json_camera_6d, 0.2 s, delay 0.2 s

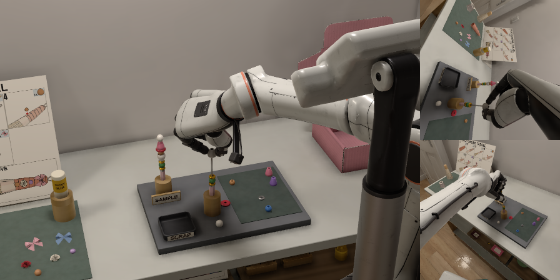R 1 20 1544, 21 42 89, -95 -14 29, 3, tips 21 48 176, 23 82 178, 9 62 100, -14 58 89, -30 57 80. Camera 1016, -3 -85 -52
{"arm": {"position": [0.001, 0.020, 1.544], "rotation": [-0.248, 0.898, -0.363, -0.946, -0.144, 0.289], "gripper": 0.003, "thumb": [0.021, 0.048, 0.176], "index": [0.023, 0.082, 0.178], "middle": [0.009, 0.062, 0.100], "ring": [-0.014, 0.058, 0.089], "little": [-0.030, 0.057, 0.080]}}

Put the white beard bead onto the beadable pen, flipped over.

{"arm": {"position": [0.001, 0.048, 1.562], "rotation": [-0.246, 0.899, -0.362, -0.947, -0.144, 0.287], "gripper": 0.001, "thumb": [0.021, 0.049, 0.177], "index": [0.023, 0.080, 0.177], "middle": [0.009, 0.062, 0.100], "ring": [-0.014, 0.058, 0.088], "little": [-0.030, 0.057, 0.080]}}
